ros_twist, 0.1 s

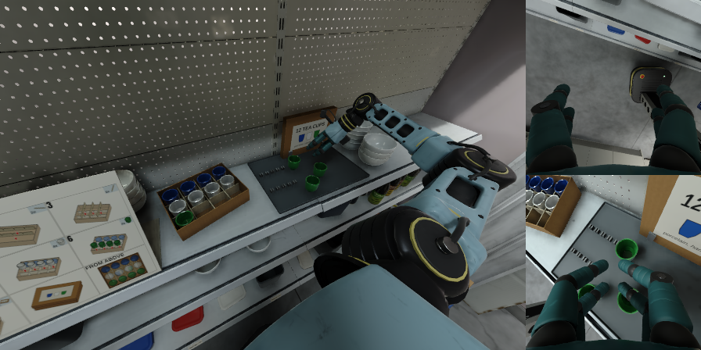R 403 -584 145, 49 35 -80, 35 -92 -19, 12, tips 18 -14 131, 19 14 131, -19 14 131, -19 -14 131. L 342 440 124, 0 0 -100, 0 -100 0, 112, tips 19 66 131, 19 -66 131, -19 -66 131, -19 66 131. Base. Head -42 43. Camera 113 -56 543, 54 -49 -69, -67 -74 0

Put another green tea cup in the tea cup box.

right_twist: {linear: {x: -0.023, y: -0.081, z: -0.113}, angular: {x: 0.02, y: 0.01, z: -0.07}}
right_gripper: {position: 0.012}
right_thumb: {thumb_x: 0.000, thumb_y: 0.000, thumb_z: 0.000}
right_index: {index_x: 0.000, index_y: 0.000, index_z: 0.000}
right_middle: {middle_x: 0.000, middle_y: 0.000, middle_z: 0.000}
right_ring: {ring_x: 0.000, ring_y: 0.000, ring_z: 0.000}
left_twist: {linear: {x: -0.001, y: -0.003, z: 0.002}, angular: {x: 0.00, y: 0.00, z: 0.00}}
left_gripper: {position: 0.112}
left_thumb: {thumb_x: 0.000, thumb_y: 0.000, thumb_z: 0.000}
left_index: {index_x: 0.000, index_y: 0.000, index_z: 0.000}
left_middle: {middle_x: 0.000, middle_y: 0.000, middle_z: 0.000}
left_ring: {ring_x: 0.000, ring_y: 0.000, ring_z: 0.000}
cmd_vel: {linear: {x: 0.000, y: 0.000}, angular: {z: 0.00}}
head: {pan: 0.00, tilt: 0.00}
